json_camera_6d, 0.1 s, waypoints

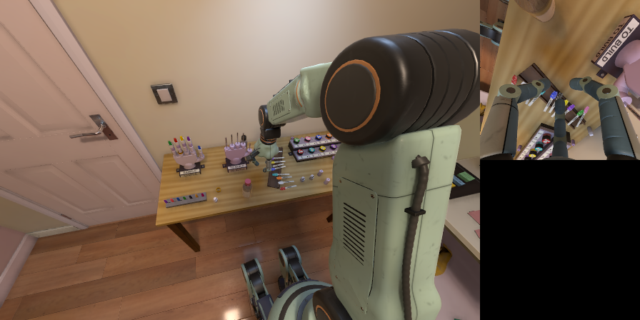R 100 21 706, 0 63 78, -20 -76 62, 35, tips 0 -25 146, 22 13 147, -22 13 147. Base. Camera 1330, 0 -63 -77
{"arm": {"position": [0.100, 0.021, 0.706], "rotation": [-0.980, 0.154, -0.128, -0.201, -0.762, 0.616], "gripper": 0.035, "thumb": [0.000, -0.025, 0.146], "index": [0.022, 0.013, 0.147], "middle": [-0.022, 0.013, 0.147]}, "base": [0.000, 0.000, 0.000]}

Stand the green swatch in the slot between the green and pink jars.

{"arm": {"position": [0.100, 0.032, 0.720], "rotation": [-0.980, 0.154, -0.128, -0.200, -0.762, 0.616], "gripper": 0.035, "thumb": [0.000, -0.025, 0.146], "index": [0.022, 0.013, 0.147], "middle": [-0.022, 0.013, 0.147]}, "base": [0.000, 0.000, 0.000]}
